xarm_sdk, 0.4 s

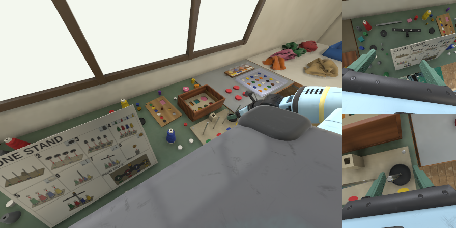R 336 -577 843, 50 0 -87, 1 -100 1, 67. L 416 343 1226, 46 -22 -86, -43 -90 0, 110. Base. Head -30 50. Camera 151 -39 1367, 56 -32 -77, -50 -87 0
right.set_servo_cartesian([335.8, -577.5, 843.3, 179.6, -29.9, 0.5])
right.set_gripper_position(521)
left.set_servo_cartesian([416.1, 343.1, 1226.1, -179.9, -30.4, -25.6])
left.set_gripper_position(850)
base.move(0.0, 0.0, 0.0)
head.move(-30.1, 50.0)

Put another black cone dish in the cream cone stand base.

right.set_servo_cartesian([338.9, -570.8, 932.3, 179.5, -29.9, 0.8])
left.set_servo_cartesian([415.9, 343.3, 1226.1, -179.9, -30.4, -25.6])
base.move(-0.1, -0.1, 0.0)
